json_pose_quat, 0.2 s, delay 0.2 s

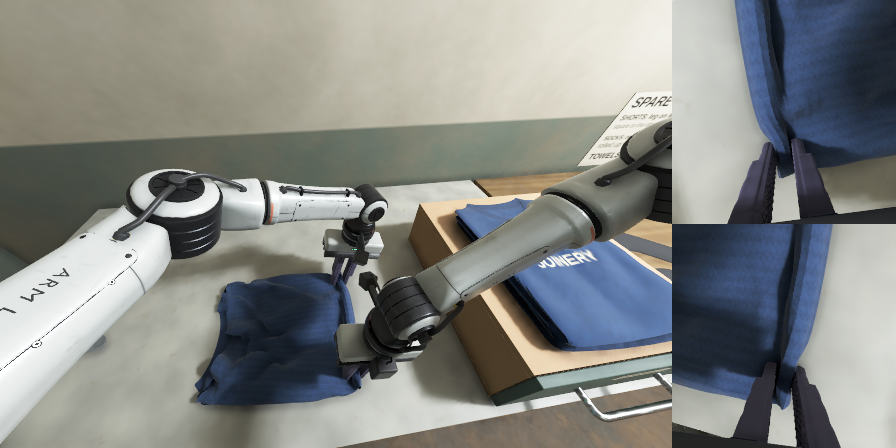R 280 -36 818, -3 21 -98, 12 -97 -21, 19. L 493 -9 819, -2 20 -98, -11 97 21, 18. Base. Head 0 43. Camera 152 0 1341, 73 0 -68, 0 -100 0
{"right": {"position": [0.280, -0.036, 0.818], "rotation": [0.106, -0.993, -0.061, 0.007], "gripper": 0.019}, "left": {"position": [0.493, -0.009, 0.819], "rotation": [0.005, 0.058, -0.993, -0.103], "gripper": 0.018}, "base": [0.000, 0.000, 0.000], "head": [-0.001, 0.752]}

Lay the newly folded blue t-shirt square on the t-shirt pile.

{"right": {"position": [0.280, -0.031, 0.816], "rotation": [0.102, -0.993, -0.061, 0.007], "gripper": 0.006}, "left": {"position": [0.492, -0.002, 0.817], "rotation": [0.007, 0.058, -0.993, -0.103], "gripper": 0.007}, "head": [-0.003, 0.752]}
